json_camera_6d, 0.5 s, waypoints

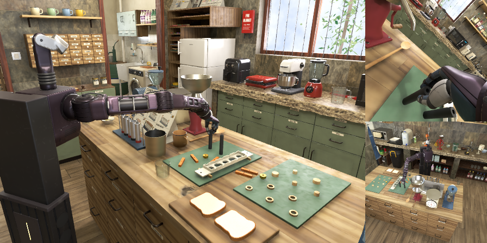R 156 59 1414, 0 94 33, 83 -19 52, 13, tips 13 26 105, 20 51 105, 5 52 106, -8 34 50, -18 33 45. Base. Camera 1537, -1 -94 -33
{"arm": {"position": [0.156, 0.059, 1.414], "rotation": [-0.555, -0.271, 0.786, 0.832, -0.185, 0.523], "gripper": 0.013, "thumb": [0.013, 0.026, 0.105], "index": [0.020, 0.051, 0.105], "middle": [0.005, 0.052, 0.106], "ring": [-0.008, 0.034, 0.050], "little": [-0.018, 0.033, 0.045]}, "base": [0.000, 0.000, 0.000]}

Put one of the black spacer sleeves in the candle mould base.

{"arm": {"position": [0.155, -0.054, 1.375], "rotation": [-0.555, -0.272, 0.786, 0.832, -0.185, 0.523], "gripper": 0.000, "thumb": [0.014, 0.037, 0.101], "index": [0.019, 0.047, 0.104], "middle": [0.005, 0.046, 0.103], "ring": [-0.008, 0.035, 0.048], "little": [-0.018, 0.035, 0.043]}, "base": [0.000, 0.000, 0.000]}
